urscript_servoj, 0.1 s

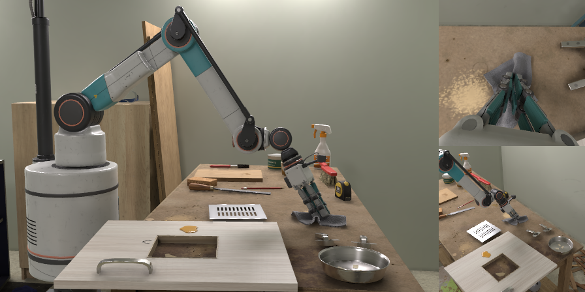R joints 45 54 146 -10 61 -160, 553 -577 31, 23 -46 -86, -89 -46 0, 7. Torso joints 54. Camera -566 -1511 414, 61 78 -13, 79 -61 0
servoj([0.7872, 0.9502, 2.5520, -0.1776, 1.0579, -2.7859])
rq_move(240)
set_torso([0.054])

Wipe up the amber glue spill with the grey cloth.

servoj([0.7873, 0.9528, 2.5543, -0.1778, 1.0579, -2.7861])
